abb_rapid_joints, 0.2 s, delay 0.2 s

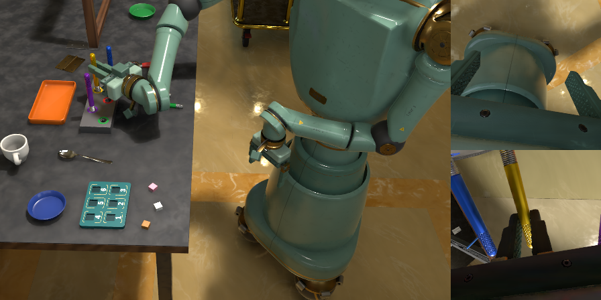R joints 67 34 -90 71 53 -150 -1, 572 -445 907, 27 -96 0, 96 27 0, 13. L joints 11 -3 -51 92 40 -117 91, 284 -23 665, 0 0 -100, 0 -100 0, 110. Torso joints 306. Camera 1046 564 1712, -49 -50 -72, -76 65 7
T_ROB_R: MoveAbsJ [66.7,34.2,-90.2,71.2,53.3,-149.8,-0.8], vmax, fine, tool0;
T_ROB_R: g_MoveTo 12.8;
T_ROB_L: MoveAbsJ [10.8,-2.7,-51.5,91.9,39.6,-117.4,91.0], vmax, fine, tool0;
T_ROB_L: g_MoveTo 110.0;
Set_torso [305.6];

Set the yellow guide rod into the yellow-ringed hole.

T_ROB_R: MoveAbsJ [66.8,34.1,-90.5,70.7,52.8,-149.1,-0.8], vmax, fine, tool0;
T_ROB_R: g_MoveTo 25.8;
T_ROB_L: MoveAbsJ [10.8,-2.7,-51.5,91.7,39.6,-117.3,91.0], vmax, fine, tool0;
